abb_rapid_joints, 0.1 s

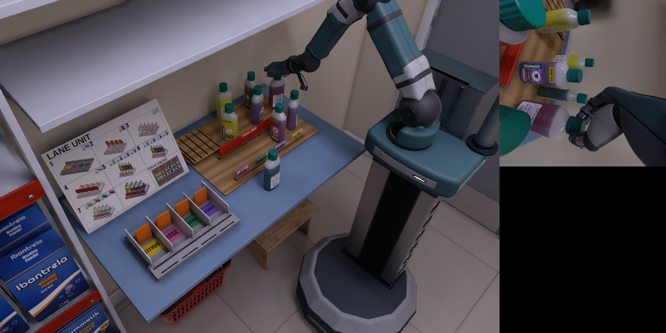R joints 94 38 115 -30 -60, -1 -605 1066, -55 -46 -70, 64 -77 0, 25, tips 15 26 124, 21 66 126, 4 66 125. Torso joints 796. Base. Camera 1068 343 2022, -48 -50 -72, -72 69 1
MoveAbsJ [93.7,38.2,115.4,-29.9,-59.6], vmax, fine, tool0;
g_MoveTo 25.3;
Set_thumb [14.9,25.8,124.4];
Set_index [20.8,66.2,125.7];
Set_middle [4.2,65.9,124.7];
Set_torso [796.2];
Set_base [0.0,0.0,0.0];

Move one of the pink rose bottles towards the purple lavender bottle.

MoveAbsJ [93.8,40.7,115.0,-31.6,-58.5], vmax, fine, tool0;
g_MoveTo 10.6;
Set_thumb [15.5,43.6,119.5];
Set_index [20.2,54.7,122.6];
Set_middle [4.6,59.9,122.4];
